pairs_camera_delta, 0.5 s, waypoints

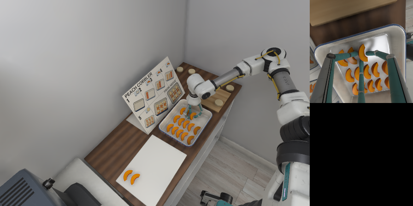R 233 80 1174, 7 64 77, 13 76 -64, 28, tips 0 -20 199, 19 12 199, -17 10 199. Base. Camera 989, -7 -63 -77

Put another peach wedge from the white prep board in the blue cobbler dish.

position x=-3 y=-7 z=-11 grip=+2 thumb thumb_x=+0 thumb_y=-1 thumb_z=+0 index index_x=+1 index_y=+0 index_z=+0 middle middle_x=-1 middle_y=+1 middle_z=+0 | base forward=+0 left=+0 turn_left=+0.0
